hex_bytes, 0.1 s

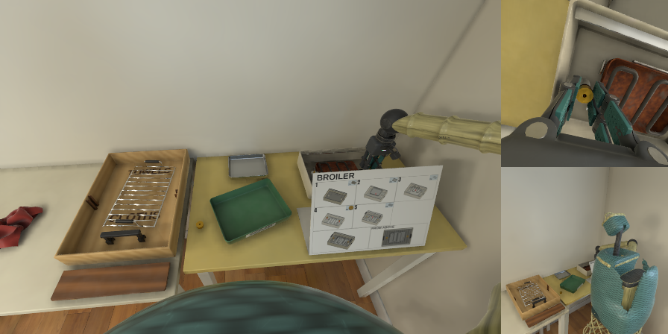R 511 686 646, 0 100 -1, -100 0 -8, 24. Base. Head -4 47. Camera 765, 0 73 68, 100 0 0

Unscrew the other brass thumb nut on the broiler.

8008008007FE8008A4A5A800800800800800
